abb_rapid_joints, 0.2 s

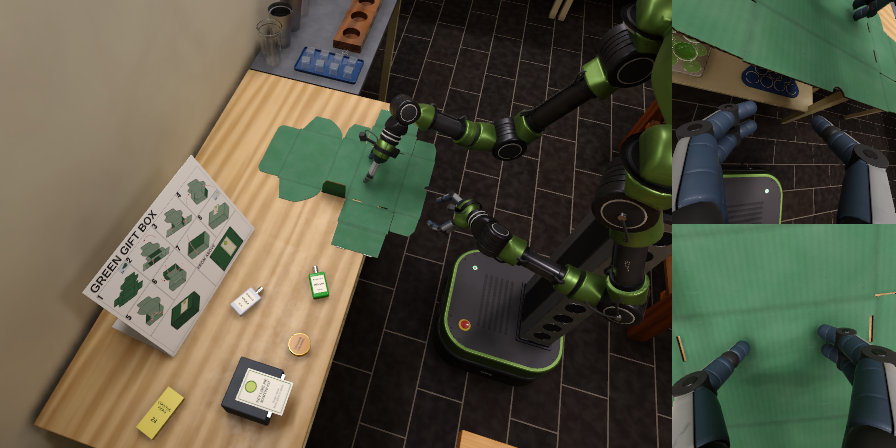R joints -15 25 89 33 -87 106, 642 -20 880, 27 -3 -96, -2 -100 3, 77, tips 0 -47 145, 12 44 146, -12 49 145. L joints -13 -32 126 63 -47 70, 405 57 846, 70 -26 -67, 0 -93 37, 60, tips 0 39 146, 12 -38 147, -12 -38 146. Torso joints 577. Base. Camera 491 935 2089, 14 -51 -85, -95 -30 3
T_ROB_R: MoveAbsJ [-15.3,24.7,88.6,32.6,-87.5,106.5], vmax, fine, tool0;
T_ROB_R: g_MoveTo 76.6;
T_ROB_R: Set_thumb [0.0,-47.0,144.7];
T_ROB_R: Set_index [11.5,44.3,146.4];
T_ROB_R: Set_middle [-11.5,49.0,145.1];
T_ROB_L: MoveAbsJ [-13.3,-32.3,126.4,63.4,-47.0,69.6], vmax, fine, tool0;
T_ROB_L: g_MoveTo 59.7;
T_ROB_L: Set_thumb [0.0,38.9,145.7];
T_ROB_L: Set_index [11.5,-37.7,146.6];
T_ROB_L: Set_middle [-11.5,-38.0,146.3];
Set_torso [577.2];
Set_base [0.0,0.0,0.0];

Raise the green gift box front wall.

T_ROB_R: MoveAbsJ [-15.4,24.3,87.1,32.0,-86.5,105.9], vmax, fine, tool0;
T_ROB_R: g_MoveTo 73.1;
T_ROB_R: Set_thumb [0.0,-45.3,145.5];
T_ROB_R: Set_index [11.5,44.7,146.4];
T_ROB_R: Set_middle [-11.5,44.5,146.3];
T_ROB_L: MoveAbsJ [-13.0,-25.1,117.2,66.3,-45.8,65.5], vmax, fine, tool0;
T_ROB_L: g_MoveTo 60.5;
T_ROB_L: Set_thumb [0.0,39.6,145.7];
T_ROB_L: Set_index [11.5,-38.0,146.7];
T_ROB_L: Set_middle [-11.5,-38.3,146.3];
Set_torso [576.3];
